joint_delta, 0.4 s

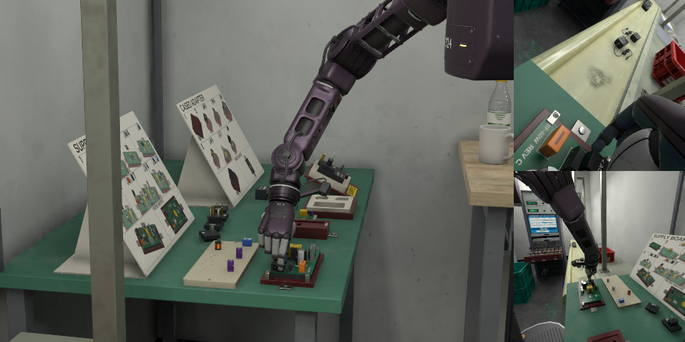R joints 36 59 -91 80 -57 19 91, 346 -266 38, 1 -7 -100, 37 93 -6, 11, tips 13 23 104, 13 56 105, 5 36 57, -8 34 50, -18 34 45. Torso joints 870. Base. Camera 642 1290 579, -15 -96 -22, -99 15 1

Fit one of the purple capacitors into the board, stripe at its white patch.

R519517482527487493528502t500498501i499500500m500499504r500499506l501499504
